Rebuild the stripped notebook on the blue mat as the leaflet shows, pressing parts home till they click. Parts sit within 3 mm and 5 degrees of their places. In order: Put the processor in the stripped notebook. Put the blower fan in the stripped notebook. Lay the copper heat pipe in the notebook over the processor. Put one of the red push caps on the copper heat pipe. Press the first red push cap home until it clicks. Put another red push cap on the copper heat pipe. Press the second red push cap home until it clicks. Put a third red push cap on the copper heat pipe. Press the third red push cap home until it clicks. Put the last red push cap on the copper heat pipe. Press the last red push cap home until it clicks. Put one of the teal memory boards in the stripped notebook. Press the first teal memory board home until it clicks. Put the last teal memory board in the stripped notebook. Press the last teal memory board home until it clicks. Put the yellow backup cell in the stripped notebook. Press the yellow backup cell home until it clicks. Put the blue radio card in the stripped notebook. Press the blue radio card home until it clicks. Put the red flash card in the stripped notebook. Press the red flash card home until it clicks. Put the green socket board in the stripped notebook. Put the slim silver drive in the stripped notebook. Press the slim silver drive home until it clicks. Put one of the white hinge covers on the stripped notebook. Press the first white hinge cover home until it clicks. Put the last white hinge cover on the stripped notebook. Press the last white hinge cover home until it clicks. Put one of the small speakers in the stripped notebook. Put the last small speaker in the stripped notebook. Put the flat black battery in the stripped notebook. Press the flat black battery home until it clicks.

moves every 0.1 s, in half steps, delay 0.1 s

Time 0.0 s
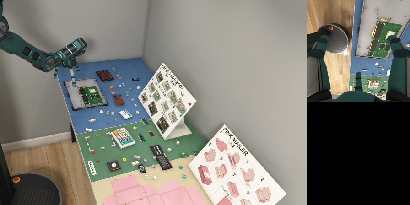C537 R405744605500600500600500504148t500416653i573542653m427542653e391686548

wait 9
R504498497500502500500
R521492488505516498500t500506500i495497500m505497500
R542484476508532497500t500512500i490494500m510494500
R563476459511546496500t500511500i490494500m510494500
R578468446512554497500t500509500i491495500m509495500
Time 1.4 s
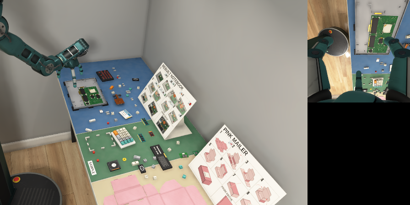C537 R411742602502600504599499488134t500425653i565538653m435538653e391689544

R584464436512556499500t500506500i491495500m509495500
R583464431509554500500t500505500i491495500m509495500
R578466428506550501500t500505500i492495500m508495500
R574466427505548503500t500507500i497498500m503498500
R572466423504546502500t500508500i497498500m503498500
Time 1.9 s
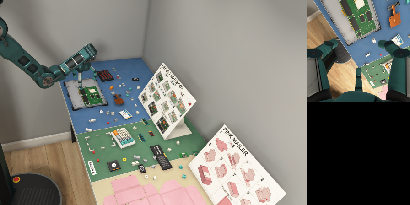C537 R433733585506599511582502443108t500435653i552530653m448530653e396695529

R572466419504546502500i487493499m513493499
R570466418502544501500t500497500i499499500m501499500
R570468418501542503500t500501500
R568468417501542503500
R566468416501542503500
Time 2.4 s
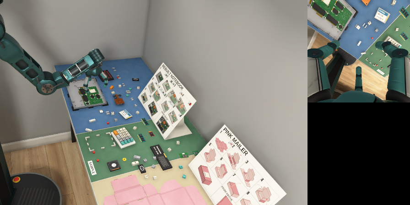C537 R452724563508599511552506415099t500440653i549528653m451528653e401696518

R565470414498540504500
R563470413498540504500
R561470409498540504500
R557472407496538505500
R555472407495538506500
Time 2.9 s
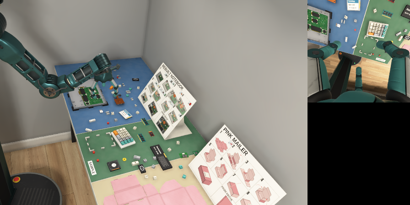C537 R468716540508599508517507402100t500442653i550529653m450529653e410693508

R553472406495538506500
R550472404494540508500
R548472403494540508500
R550470404495540506500
R554470408496542505500
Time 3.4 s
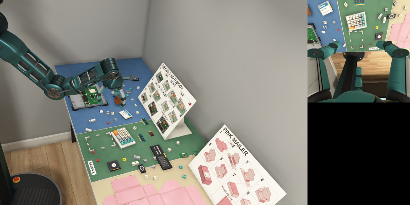C537 R482708514502600502481502402100t500442653i550529653m450529653e420686498

R562470412496544503500
R566468416499546502500
R568466417500546500500
R568466417499546497500
R567468419499546497500
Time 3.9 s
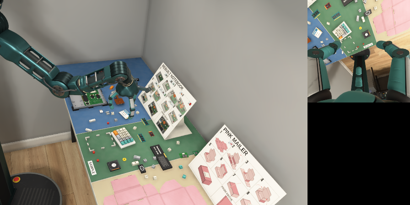C537 R499700491499600501443500418100t500442653i550529653m450529653e430674487

R562470425498542499500
R550476442498534499500
R535484459499524497500
R519492478499512497500
hold
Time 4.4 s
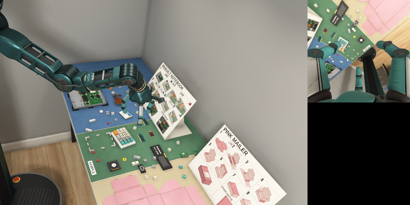C537 R511694475500600501421500439100t500442653i550529653m450529653e437659479

hold
hold
R499500502
B501500501
B506500508
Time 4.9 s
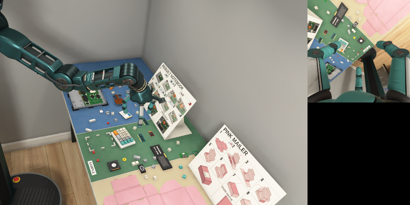C537 R512694475500600500420500439100t500442653i550529653m450529653e438659479

B517500523
R505502504 B529501540
B539502554
B547503564
R509506508 B552503569
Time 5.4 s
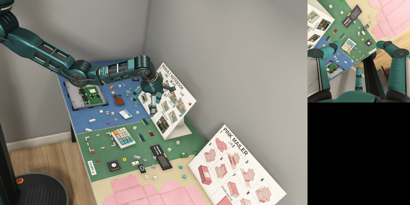C537 R526693498501600501429501430100t500442653i551529653m450529653e450659490

B553503570
B552503569
B547503563
B539502552
R497498497 B528501538
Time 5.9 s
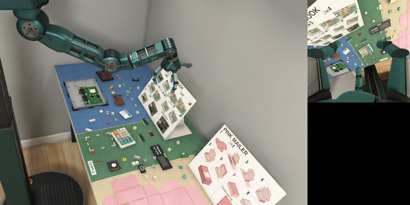C537 R547694548500600500448500414100t500442653i550529653m450529653e475659522

B517501522
R494494490 B508501506
B511500489
B524500473
R503502497 B540499460
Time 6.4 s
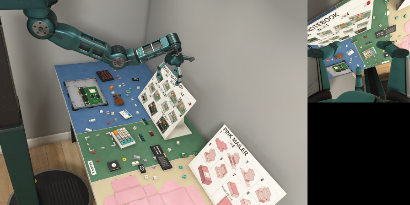C537 R552693557501600500451500413100t500442653i551529653m450529653e482659532

R517512504 B552498449
B559497442
B560497441
B557497445
R491492492 B549498452
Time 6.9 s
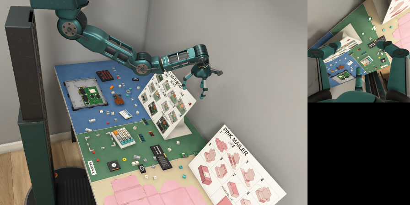C537 R588695536500600500436500423100t500442653i551529653m450529653e510659524

B537499463
B523499477
R494498506
R493496507
hold
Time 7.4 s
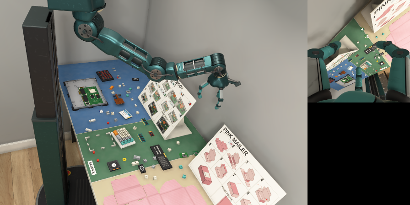C537 R602695521500600500429500430100t500442653i551529653m450529653e526658516

hold
hold
hold
hold
hold
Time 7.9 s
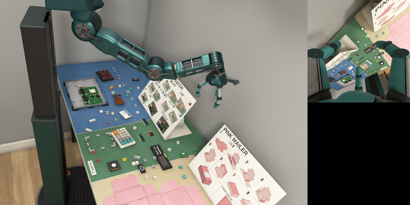C537 R600694522500600500429500430100t500442653i551529653m450529653e526659517

hold
hold
hold
R503504499
R503510499e500510500
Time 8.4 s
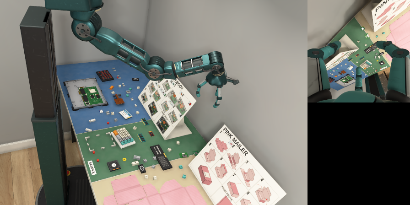C537 R600693522500600500429500430100t500442653i551529653m450529653e526659517

R500518500e500518500
R497524501e500526500
R499532502e500532500
R500540500e500540500
R500548500e500544500
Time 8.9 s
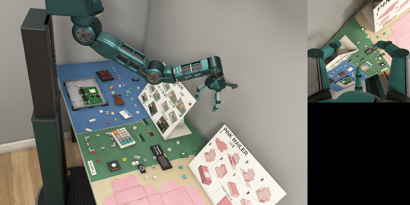C537 R600700522500600500429500430100t500442653i551529653m450529653e526664517

R500550500e497546501
R500546500e500542500
R500540500e500540500
R500538500e500540500
R500540500e500542500
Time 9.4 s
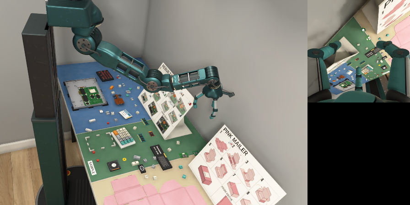C537 R600713522500600500429500430100t500442653i551529653m450529653e526675517

R500542500e500542500
R500540500e500540500
R500538500e500540500
R500540500e500542500
R500544500e500544500
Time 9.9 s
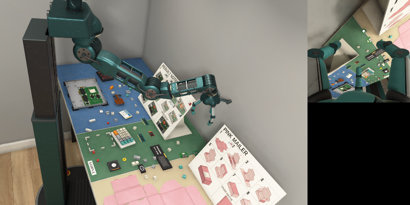C537 R600723522500600500429500430100t500442653i551529653m450529653e526686517

R500544500e500544500
R500544500e500544500
R500542500e500542500
R500540500e500540500
R500538500e500540500
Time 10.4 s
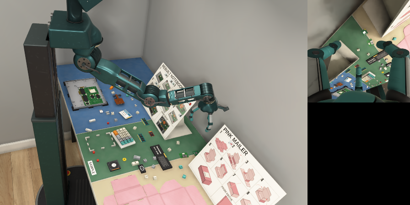C537 R600735522500600500429500430100t500442653i551529653m450529653e526698517

R500542500e500542500
R500542500e500542500
R500544500e500542500
R500540500e500542500
R499540502e500542500
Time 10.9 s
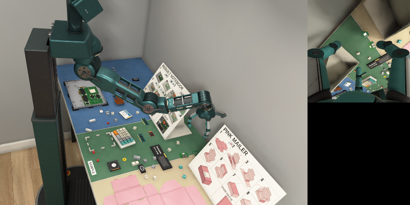C537 R600746522500600500429500430100t500442653i551529653m450529653e526709517

R500540500e500540500
R500542500e500540500
R500540500e500542500
R500542500e500544500
R500542500e500544500
